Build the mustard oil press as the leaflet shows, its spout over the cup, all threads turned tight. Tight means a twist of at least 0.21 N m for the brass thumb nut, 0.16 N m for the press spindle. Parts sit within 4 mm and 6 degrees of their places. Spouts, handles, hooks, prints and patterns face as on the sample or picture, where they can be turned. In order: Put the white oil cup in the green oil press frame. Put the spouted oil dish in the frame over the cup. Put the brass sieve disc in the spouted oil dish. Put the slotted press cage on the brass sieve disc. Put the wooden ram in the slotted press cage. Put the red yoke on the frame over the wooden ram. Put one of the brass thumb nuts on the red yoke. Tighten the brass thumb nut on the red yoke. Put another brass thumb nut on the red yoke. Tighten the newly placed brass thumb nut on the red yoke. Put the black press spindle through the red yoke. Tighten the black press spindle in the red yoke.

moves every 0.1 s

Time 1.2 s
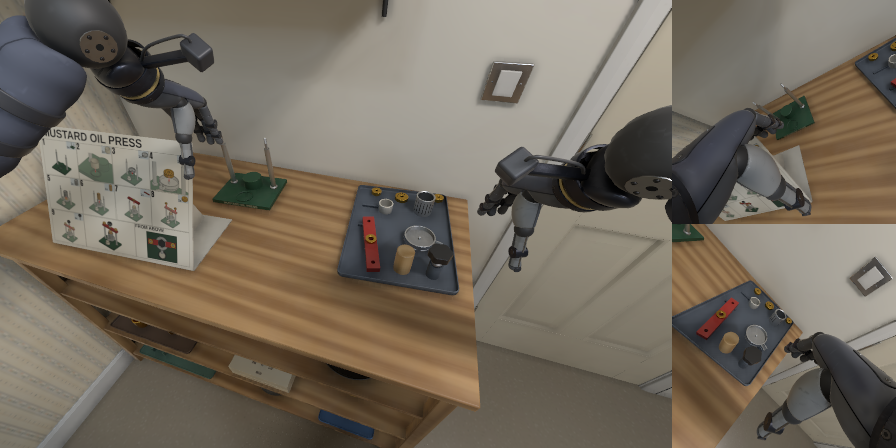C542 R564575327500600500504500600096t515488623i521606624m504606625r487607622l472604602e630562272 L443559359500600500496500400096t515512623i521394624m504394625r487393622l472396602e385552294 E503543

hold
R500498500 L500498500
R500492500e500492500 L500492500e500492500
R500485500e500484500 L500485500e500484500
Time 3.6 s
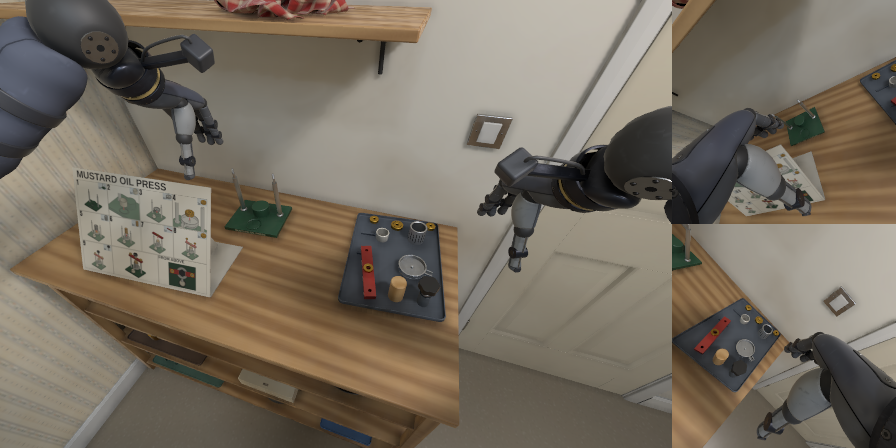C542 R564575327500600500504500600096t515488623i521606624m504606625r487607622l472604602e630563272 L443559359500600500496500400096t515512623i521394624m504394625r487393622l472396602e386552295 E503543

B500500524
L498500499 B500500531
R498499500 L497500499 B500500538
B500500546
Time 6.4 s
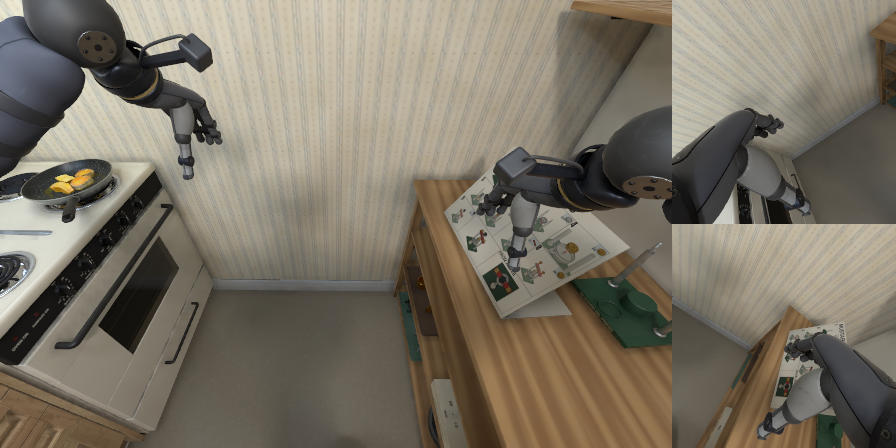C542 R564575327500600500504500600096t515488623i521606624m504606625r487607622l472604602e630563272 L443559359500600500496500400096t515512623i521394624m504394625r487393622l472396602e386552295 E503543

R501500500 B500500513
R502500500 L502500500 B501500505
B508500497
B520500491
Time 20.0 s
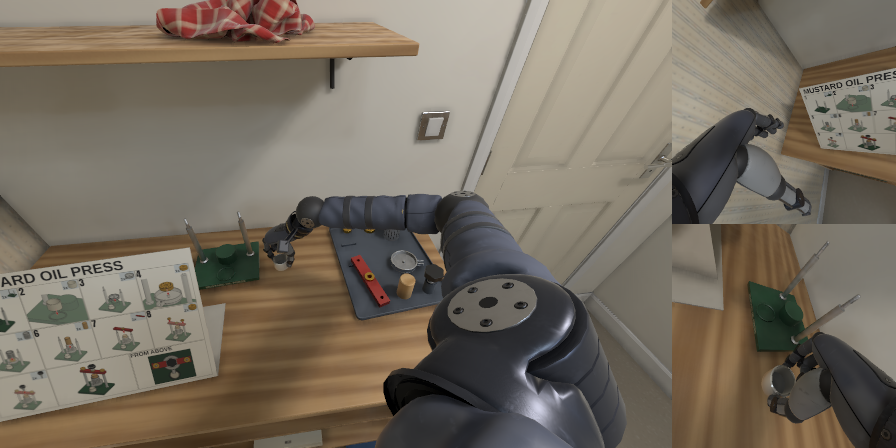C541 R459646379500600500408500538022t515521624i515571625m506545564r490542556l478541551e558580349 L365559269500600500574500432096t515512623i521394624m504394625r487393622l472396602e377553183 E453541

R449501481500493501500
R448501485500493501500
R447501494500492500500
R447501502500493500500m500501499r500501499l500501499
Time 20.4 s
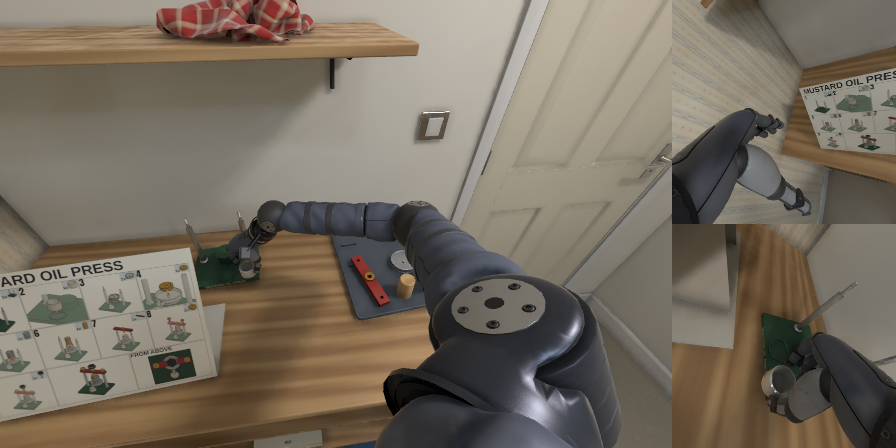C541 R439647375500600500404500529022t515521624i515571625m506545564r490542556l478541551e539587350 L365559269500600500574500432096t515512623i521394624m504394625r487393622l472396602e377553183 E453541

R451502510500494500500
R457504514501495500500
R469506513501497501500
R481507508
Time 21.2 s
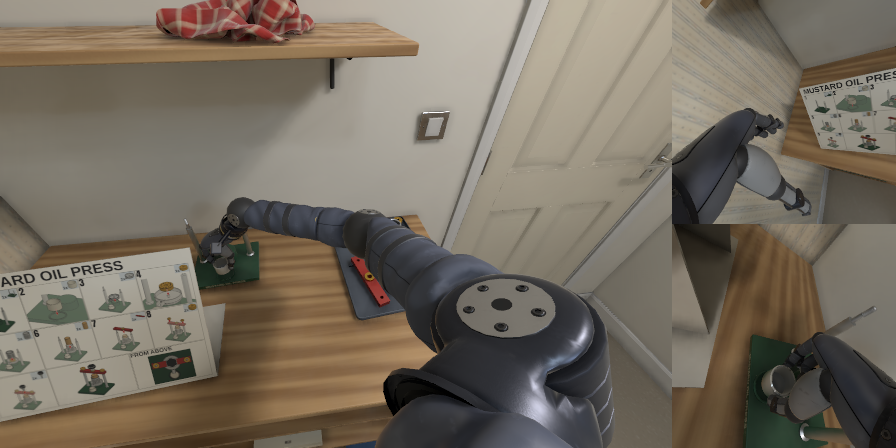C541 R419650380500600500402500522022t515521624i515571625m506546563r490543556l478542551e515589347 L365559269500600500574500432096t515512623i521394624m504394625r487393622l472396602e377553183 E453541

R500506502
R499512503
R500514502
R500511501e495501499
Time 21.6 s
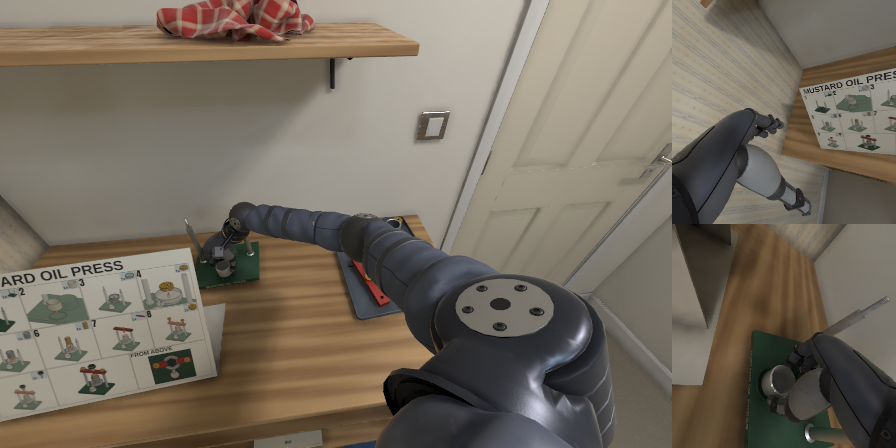C541 R419654381500600500402500522022t515521624i515571625m506546563r490543556l478542551e514591345 L365559269500600500574500432096t515512623i521394624m504394625r487393622l472396602e377553183 E453541

R500509500
R500506501
hold
hold
hold
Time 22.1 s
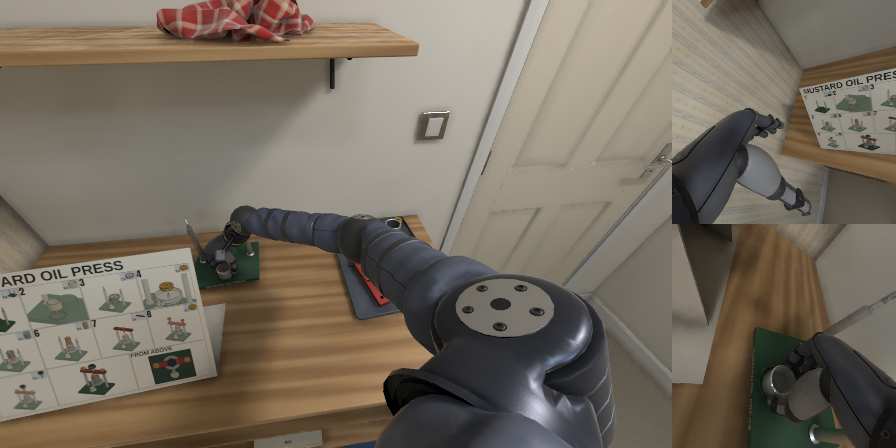C541 R419657381499600500402499522022t515521624i515571625m506546563r490543556l478542551e513591345 L365559269500600500574500432096t515512623i521394624m504394625r487393622l472396602e377553183 E453541

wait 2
R500500500500500499500t500509498i501491498
Rt500499500i500499500
R500499500t500499500i500501500
R500497500t500498500i500503500
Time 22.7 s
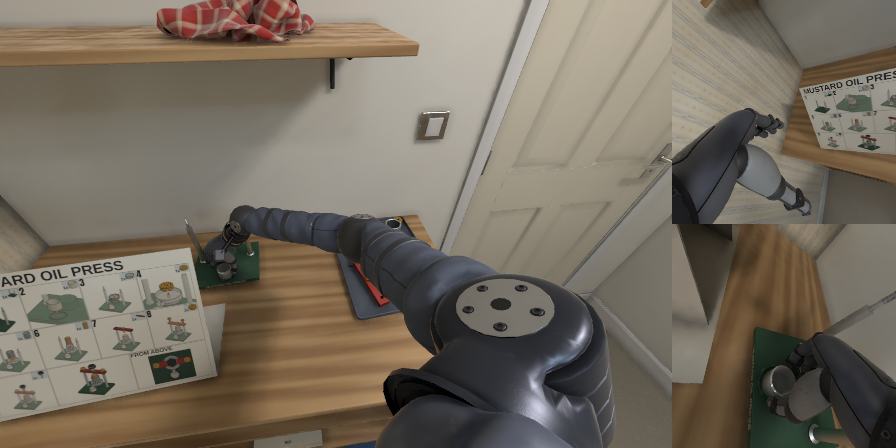C541 R419656381500600500402500522025t515519624i514572625m506546563r490543556l478542551e513591345 L365559269500600500574500432096t515512623i521394624m504394625r487393622l472396602e377553183 E453541

R501489500t500497500i500504500
R504480499500499500500t500493500i500508500m500499503r500499502l500499501
R516474497500498500500t500485500i500515500m500499506r500498506l501497503
R530474495500497500500t500479500i500521500r500499505l500499504
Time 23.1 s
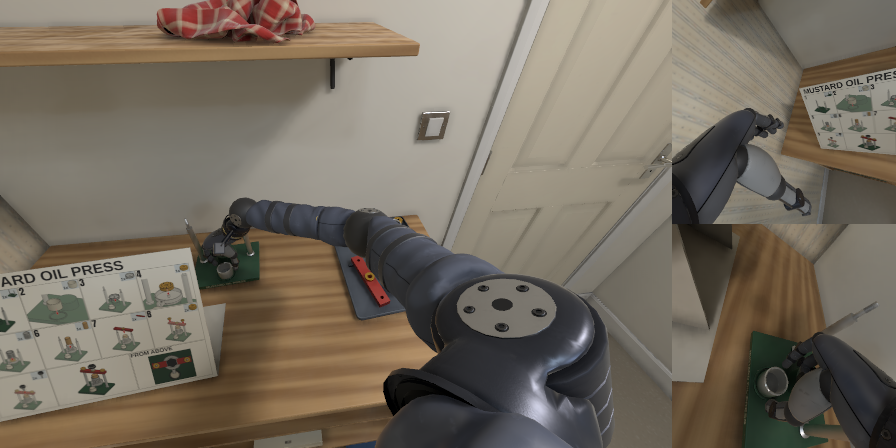C541 R422649381500600500402500521037t515511624i514582625m506544566r490541558l478541552e518588348 L365559269500600500574500432096t515512623i521394624m504394625r487393622l472396602e377553183 E453541

R543480495500495500500t500482500i501518500m500500506r500499503l500499503
R551488494499494500500m500500505r500500502l501499506
R554495493499493500500m500499505r500500502
R554499492499493500500r500500502e554489500
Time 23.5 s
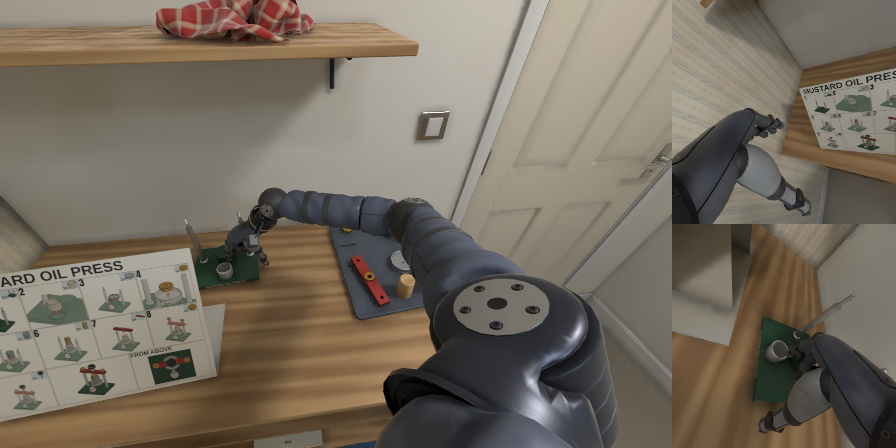C541 R441643378500600501401500513064t515493624i515600625m506544573r490541562l479539558e540585351 L365559269500600500574500432096t515512623i521394624m504394625r487393622l472396602e377553183 E453541

R554501492499493500500r500500502
R554502493500494500500r500500502
R555503495500494500500r500500502
R555503497499493500500r500500502
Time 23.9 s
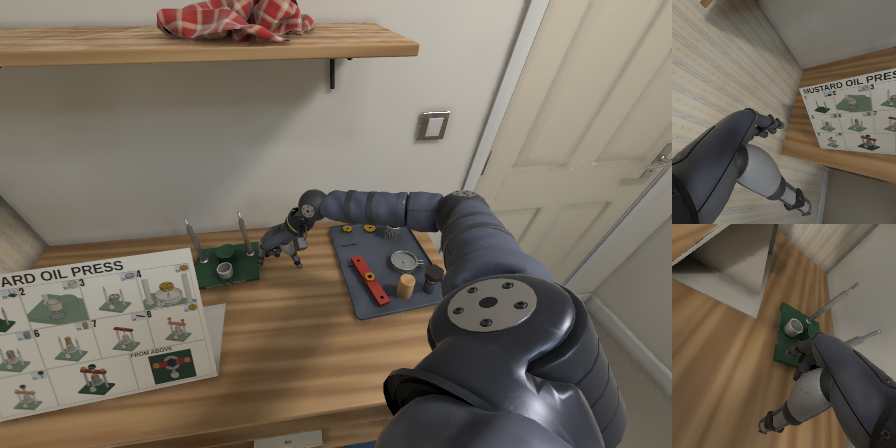C541 R462644376500600501400500505064t515493624i515600625m506543574r490541564l479539559e561579349 L365559269500600500574500432096t515512623i521394624m504394625r487393622l472396602e377553183 E453541

R555503499499493500500
R554503501499493500500
R554503503499494499500
R553503505500494500500
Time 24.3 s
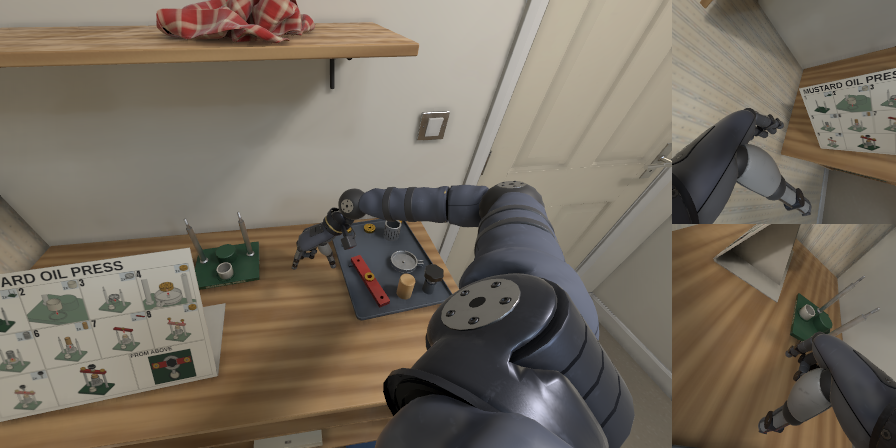C541 R488645376500600500400500494064t515493624i515600625m506543574r490541566l479539559e577571344 L365559269500600500574500432096t515512623i521394624m504394625r487393622l472396602e377553183 E453541

R553503507500493500500
R554503509500493500500
R553503512500493500500
R553503514500493499500
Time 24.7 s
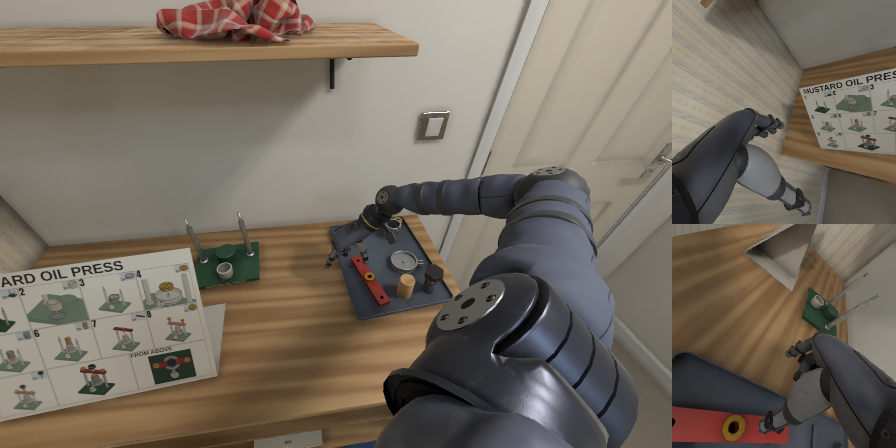C541 R510647380500600501401500484064t515493624i515600625m506543574r490541566l479539559e585562340 L365559269500600500574500432096t515512623i521394624m504394625r487393622l472396602e377553183 E453541

R552503515500494499500
R551503515500494500500
R552503516499493500500
R552504516499493500500
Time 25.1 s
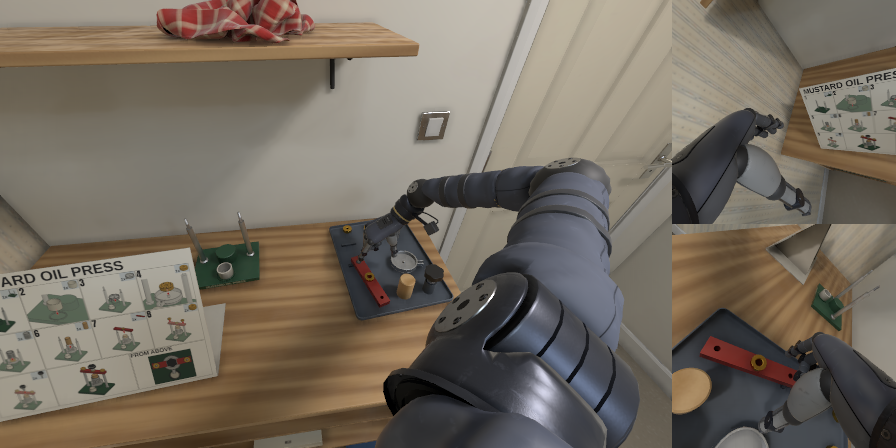C541 R532648386500600500403500475064t515493624i515600625m506543574r490541566l479539559e588558338 L365559269500600500574500432096t515512623i521394624m504394625r487393622l472396602e377553183 E453541

R548505515500494500500
R543506513500496499500
R532507509500498499500
R520507506
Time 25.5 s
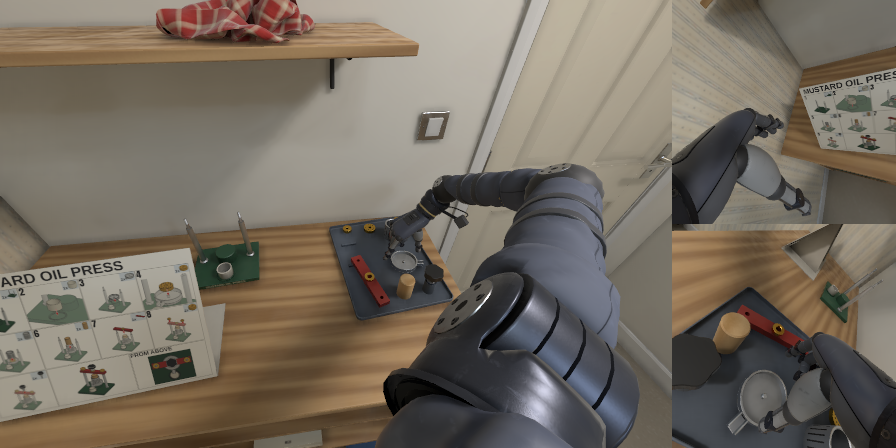C541 R550650392500600500405500469064t515493624i515600625m506543574r490541566l479539559e587561339 L365559269500600500574500432096t515512623i521394624m504394625r487393622l472396602e377553183 E453541

R510504503
hold
hold
hold
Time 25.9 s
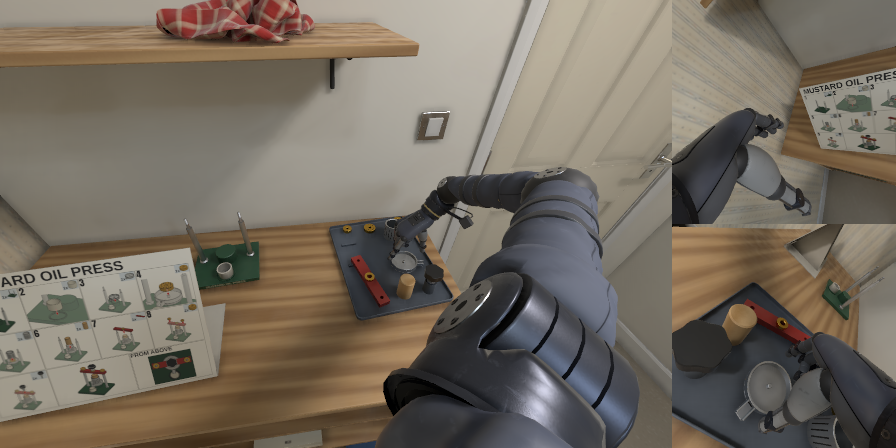C541 R553651393500600500405500469064t515493624i515600625m506543574r490541566l479539559e587562339 L365559269500600500574500432096t515512623i521394624m504394625r487393622l472396602e377553183 E453541

R499505500
R499510500500501500500
R499514500500502500500
R500513500500503500500
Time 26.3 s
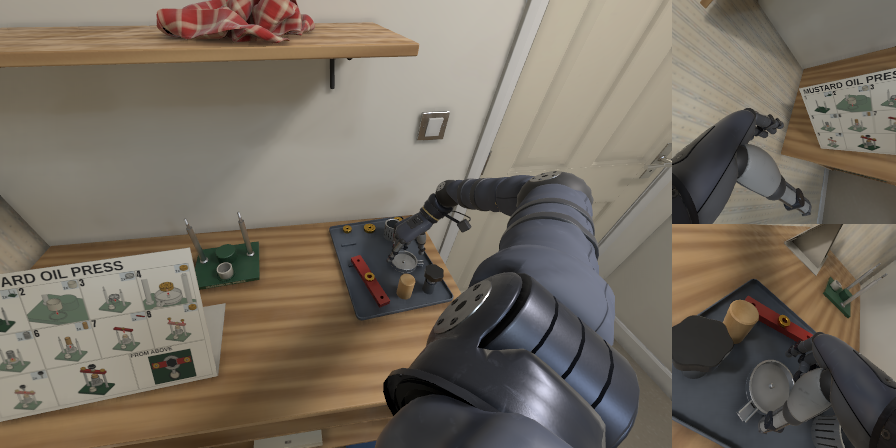C541 R553655393500600500404500471064t515493624i515600625m506543574r490541566l479539559e586565339 L365559269500600500574500432096t515512623i521394624m504394625r487393622l472396602e377553183 E453541

R500512500
R500509500
R499507500
R499505500
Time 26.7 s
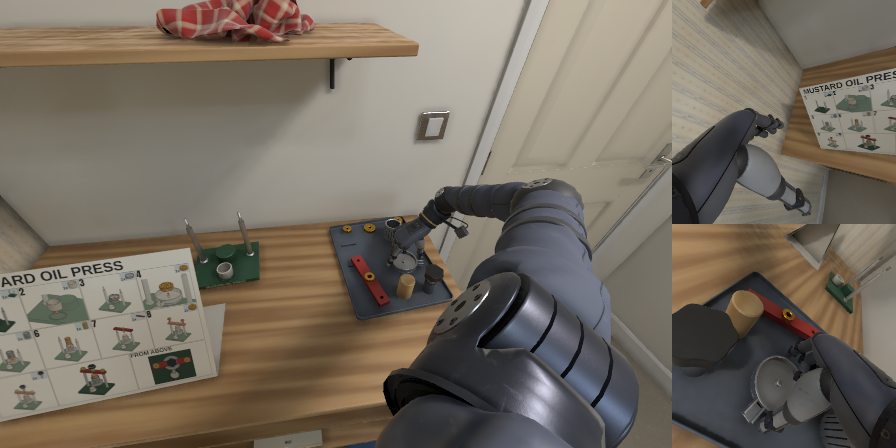C541 R552659393500600500404500472064t515493624i515600625m506543574r490541566l479539559e585568340 L365559269500600500574500432096t515512623i521394624m504394625r487393622l472396602e377553183 E453541

hold
hold
hold
Rt500505500i500496500
R500500500
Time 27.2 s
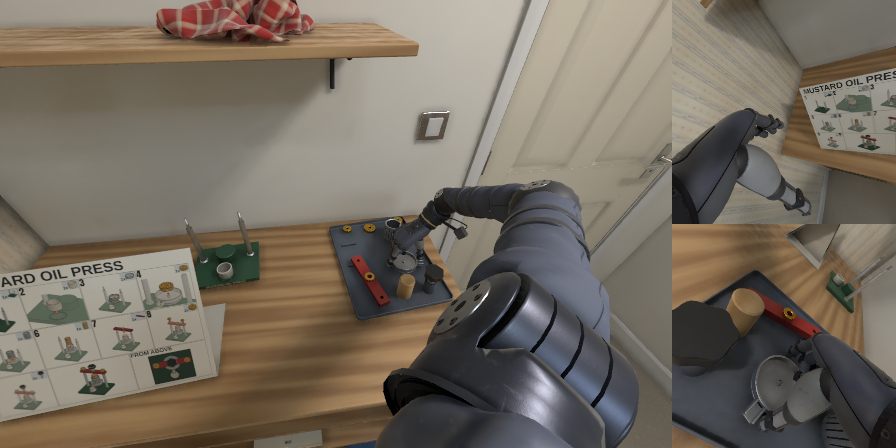C541 R552660393500600500404500472059t515496625i515597626m506543574r490541566l479539559e584568340 L365559269500600500574500432096t515512623i521394624m504394625r487393622l472396602e377553183 E453541

Rt500504500i500496500
Rt500504500i500496500
Rt500505500i500496500
Ri500496500
Rt499500500i500501500
Rt500506501i500494501m500500499r500500499
Rt500513501i500487501m500500497r500500497l500500498
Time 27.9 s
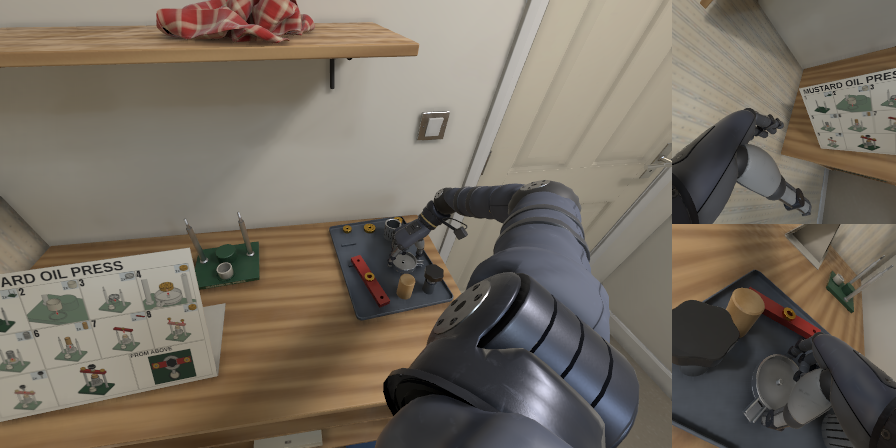C541 R552660393500600500404500472053t515501624i515593626m506543574r490541566l479539559e584569340 L365559269500600500574500432096t515512623i521394624m504394625r487393622l472396602e377553183 E453541

Rt501519500i501482500l501500497
R499495499m500500497r500500497
R496485499m500500497r500500497l501501497
R486478497m500500497r500500497
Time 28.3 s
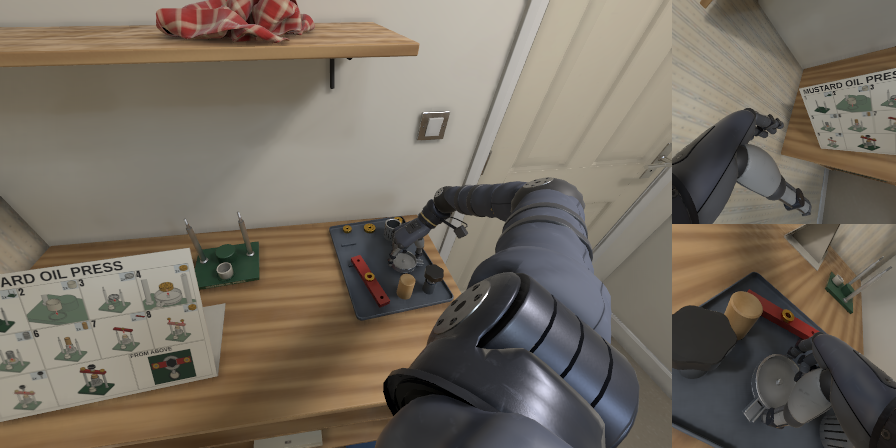C541 R552657393500600500404500472050t515503625i515591626m506543570r490540562l479539556e585566339 L365559269500600500574500432096t515512623i521394624m504394625r487393622l472396602e377553183 E453541

R470476494t500517500m500500497r500500497l500500498
R457478491m500500497r500500497l500500498
R450481490
R447485489m500500497r500501498l500501498
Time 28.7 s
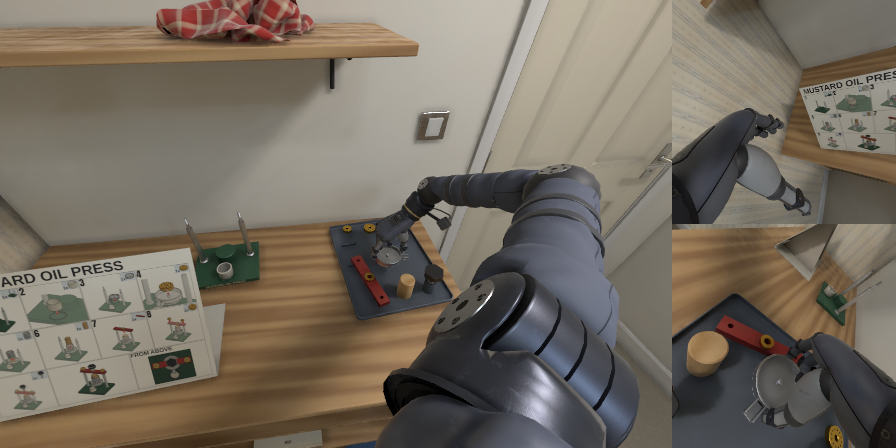C541 R536649390500600500404500472050t515503625i516591626m506544566r490540559l479540553e587561339 L365559269500600500574500432096t515512623i521394624m504394625r487393622l472396602e377553183 E453541

R447487489
R447488489
R447488489m500501498r499501499l500501499e488509508
R446488489
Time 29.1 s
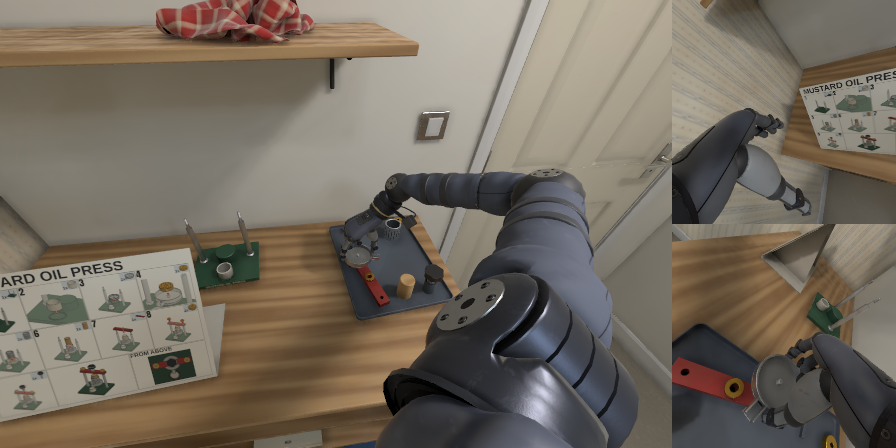C541 R516644385500600500404500472050t515503625i516591626m506544564r490541557l479540552e583564341 L365559269500600500574500432096t515512623i521394624m504394625r487393622l472396602e377553183 E453541

R446487490
R447489489500503500500m500501500r500501499l500501499
R448488489500507500500
R448488488500512501500
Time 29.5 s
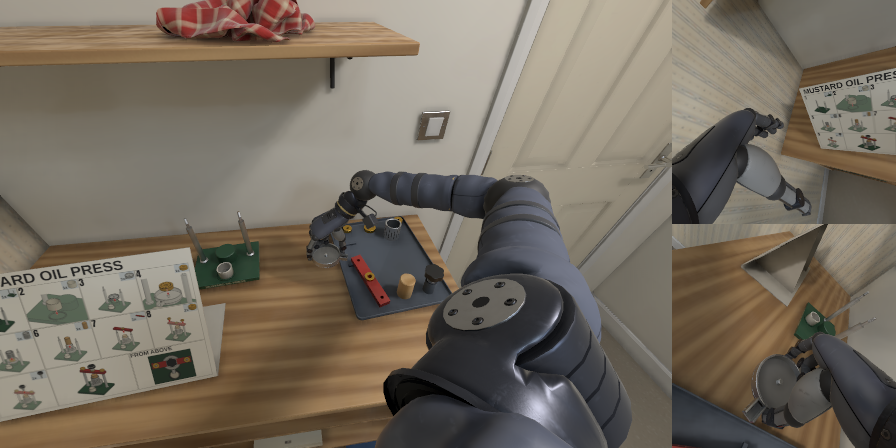C541 R491639380500600500403500477051t515503625i516591626m506545563r490542556l478542551e575570345 L365559269500600500574500432096t515512623i521394624m504394625r487393622l472396602e377553183 E453541

R447488488500516501500
R447487489500518500500
R447486491500518500500
R447485494500518500500
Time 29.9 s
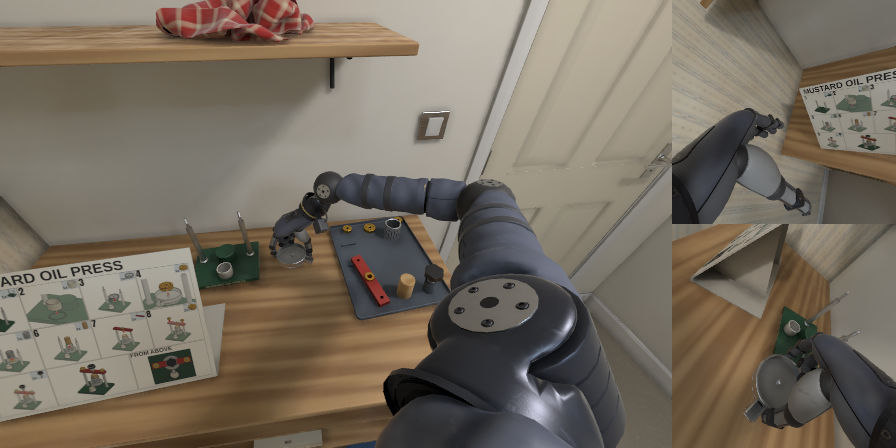C541 R468634376500600500400500500051t515503625i516591626m506545563r490543556l478542551e565574349 L365559269500600500574500432096t515512623i521394624m504394625r487393622l472396602e377553183 E453541

R447485497500519500500
R448482502500519501500
R449480506500519501500
R452478512500519500500e452499507
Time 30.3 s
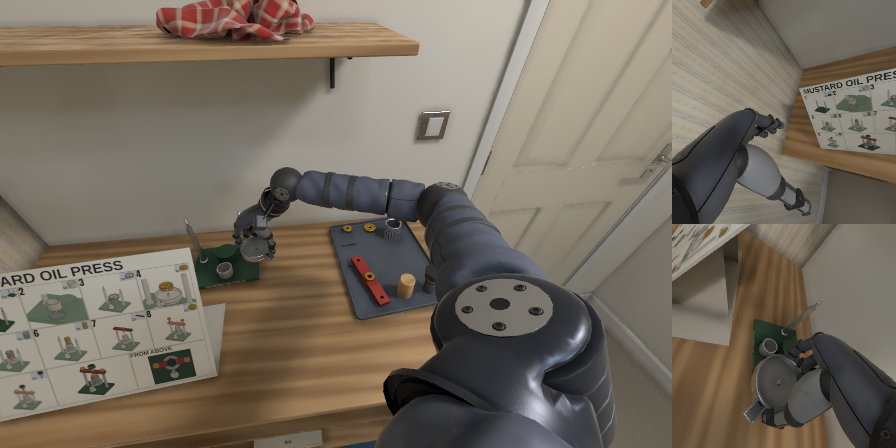C541 R446627376500600500404500527051t515503625i516591626m506545563r490543556l478542551e547578353 L365559269500600500574500432096t515512623i521394624m504394625r487393622l472396602e377553183 E453541

R455476517501518500500
R458475524501518500500
R461476529500518500500
R464486530500518500500
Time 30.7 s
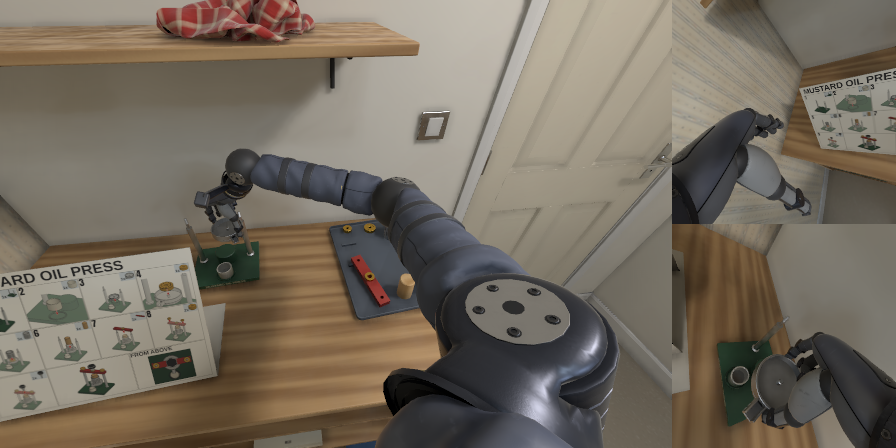C541 R428617386500600500414500552051t515503625i516591626m506545563r490543556l478542551e526575354 L365559269500600500574500432096t515512623i521394624m504394625r487393622l472396602e377553183 E453541

R468502529501517500500
R475522524501516500500
R483539517501517500500
R491549510501516500500
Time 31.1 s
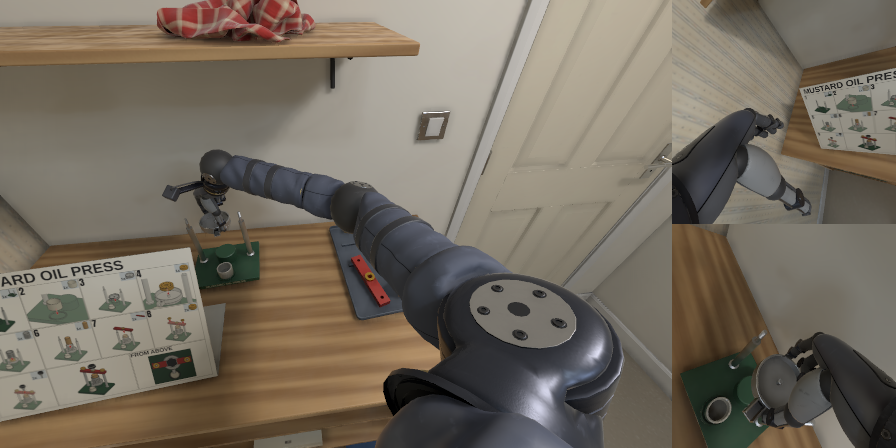C541 R416624396500600500430500571051t515503625i516591626m506545563r490543556l478542551e508577349 L365559269500600500574500432096t515512623i521394624m504394625r487393622l472396602e377553183 E453541

R497551505501514501500e484516489
R500543502500510501500
R501531500500506500500
R501518499
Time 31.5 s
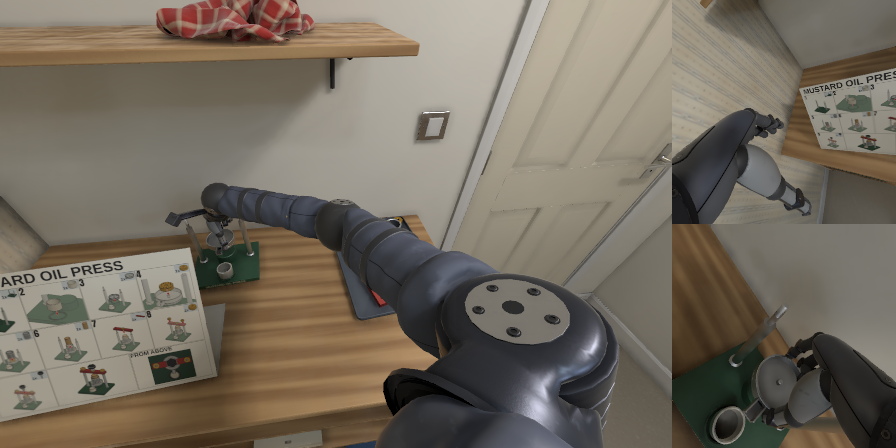C541 R415642397500600500441500581051t515503625i516591626m506545563r490543556l478542551e502582344 L365559269500600500574500432096t515512623i521394624m504394625r487393622l472396602e377553183 E453541

hold
hold
hold
hold
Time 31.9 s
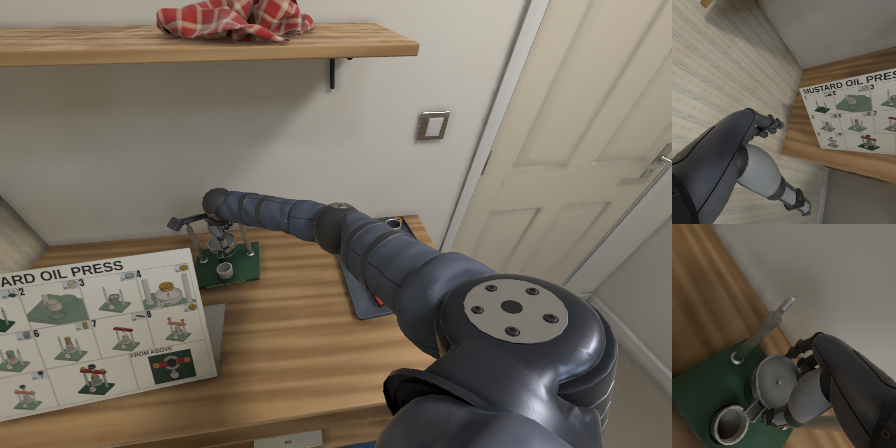C541 R415644397500600500442500581051t515503625i516591626m506545563r490543556l478542551e502583344 L365559269500600500574500432096t515512623i521394624m504394625r487393622l472396602e377553183 E453541

R501505500
R501511500500499500500
R500512499
R500510500
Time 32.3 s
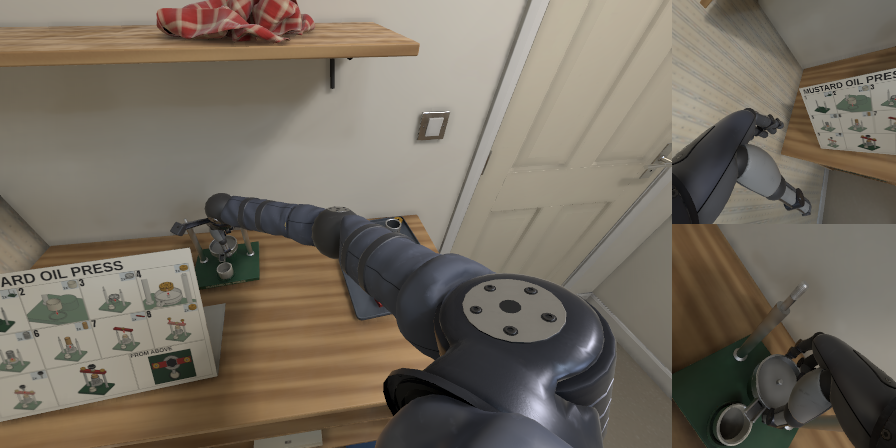C541 R415648397500600500441500581051t515503625i516591626m506545563r490543556l478542551e501585343 L365559269500600500574500432096t515512623i521394624m504394625r487393622l472396602e377553183 E453541

R500507500
R501505500
R500502499
hold
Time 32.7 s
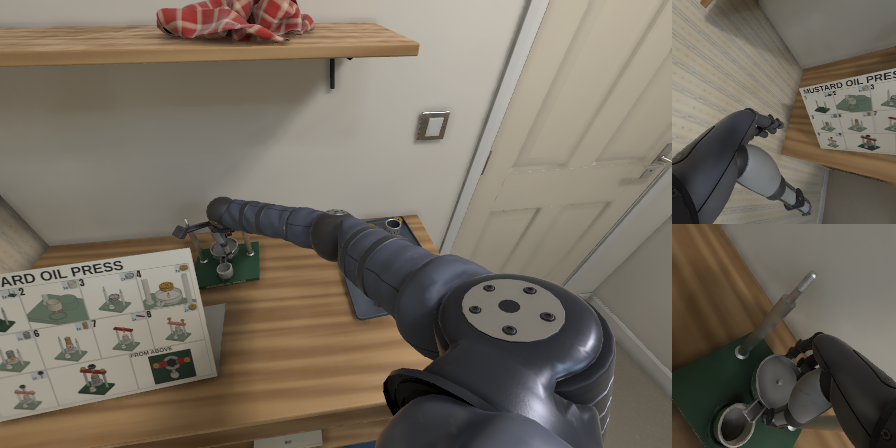C541 R415650397500600500441500581051t515503625i516591626m506545563r490543556l478542551e501586342 L365559269500600500574500432096t515512623i521394624m504394625r487393622l472396602e377553183 E453541

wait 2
Rt501508501i500491501
Rt501500500i500499500
R501498500t500499500i500502500
R501497500t500498500i500503500
